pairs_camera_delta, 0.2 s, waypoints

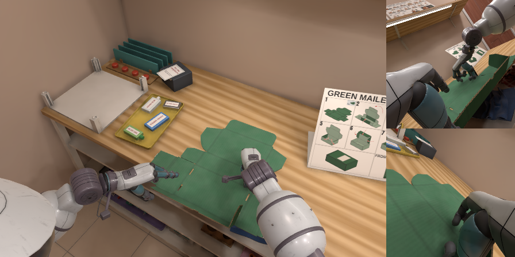R 200 163 1169, 7 54 84, 11 -84 53, 23, tips 24 28 132, 25 88 135, 8 54 93. L -105 192 1061, 52 39 76, -72 67 15, 65, tips 22 0 155, 21 -117 156, 8 -54 91. Base. Camera 1770, -4 -69 -72

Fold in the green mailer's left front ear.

R: position x=+1 y=+7 z=+7 rotation rx=+0.5 ry=+0.1 rz=+0.0 grip=+4 thumb thumb_x=+1 thumb_y=-4 thumb_z=+2 index index_x=+0 index_y=+0 index_z=+0 middle middle_x=+0 middle_y=+0 middle_z=-1 | L: position x=+6 y=-3 z=+21 rotation rx=-0.2 ry=+0.0 rz=+0.1 grip=+1 thumb thumb_x=-1 thumb_y=+1 thumb_z=-1 index index_x=+0 index_y=-3 index_z=-2 middle middle_x=+0 middle_y=+0 middle_z=+2 | base forward=+0 left=+0 turn_left=+0.0
